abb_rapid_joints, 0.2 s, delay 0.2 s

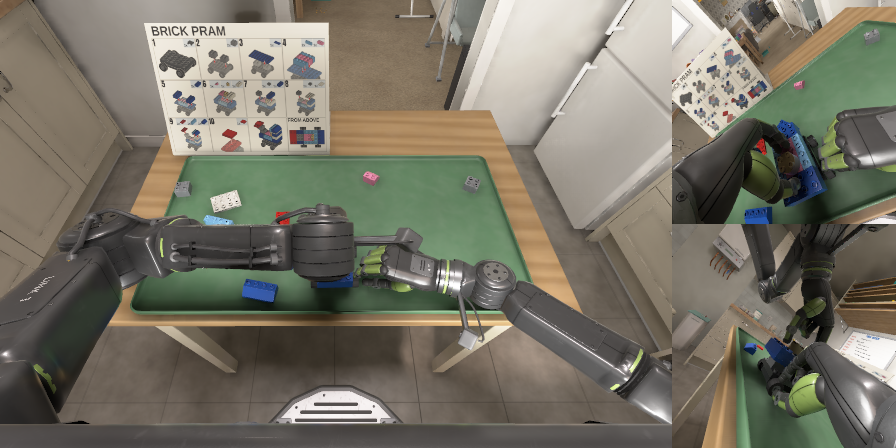R joints 10 47 -45 105 133 -33 -99, 356 -54 33, 18 68 -71, 19 68 71, 4, tips 15 33 125, 15 60 126, 6 44 74, -10 40 66, -21 39 60. L joints 57 18 -81 124 24 -110 92, 374 1 103, 0 -1 -100, -100 -5 0, 45, tips 15 -16 125, 23 -77 126, 6 -77 125, -10 -41 62, -22 -40 56. Torso joints 455. Base. Head 0 55. Camera 93 -1 593, 57 0 -82, 0 -100 0
T_ROB_R: MoveAbsJ [10.2,46.7,-45.0,104.5,133.3,-32.7,-98.9], vmax, fine, tool0;
T_ROB_R: g_MoveTo 4.0;
T_ROB_R: Set_thumb [15.2,33.1,124.5];
T_ROB_R: Set_index [15.4,60.4,125.7];
T_ROB_R: Set_middle [6.2,43.8,74.0];
T_ROB_R: Set_ring [-9.7,40.1,66.0];
T_ROB_R: Set_little [-21.5,39.1,59.5];
T_ROB_L: MoveAbsJ [57.4,17.7,-81.0,124.2,24.2,-109.6,91.6], vmax, fine, tool0;
T_ROB_L: g_MoveTo 45.1;
T_ROB_L: Set_thumb [15.1,-16.5,124.5];
T_ROB_L: Set_index [23.4,-76.6,125.7];
T_ROB_L: Set_middle [6.0,-76.6,125.1];
T_ROB_L: Set_ring [-9.6,-40.9,61.7];
T_ROB_L: Set_little [-21.6,-39.7,56.3];
Set_torso [455.2];
Set_base [0.0,0.0,0.0];
Set_head [0.0,55.1];

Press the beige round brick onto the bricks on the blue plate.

T_ROB_R: MoveAbsJ [10.4,47.6,-45.3,105.5,132.7,-32.0,-97.7], vmax, fine, tool0;
T_ROB_R: g_MoveTo 0.0;
T_ROB_R: Set_thumb [14.8,33.7,124.0];
T_ROB_R: Set_index [16.5,51.0,122.3];
T_ROB_R: Set_middle [6.3,43.7,74.4];
T_ROB_R: Set_ring [-9.7,40.2,66.4];
T_ROB_R: Set_little [-21.1,39.2,59.8];
T_ROB_L: MoveAbsJ [58.2,17.3,-79.7,124.7,25.5,-110.9,91.2], vmax, fine, tool0;
T_ROB_L: g_MoveTo 44.0;
T_ROB_L: Set_thumb [15.2,-16.8,124.6];
T_ROB_L: Set_index [23.3,-76.7,125.7];
T_ROB_L: Set_middle [6.0,-76.1,125.1];
T_ROB_L: Set_ring [-9.6,-40.9,63.7];
T_ROB_L: Set_little [-21.8,-40.2,57.5];
Set_base [0.0,0.1,0.0];
Set_head [0.1,55.0];
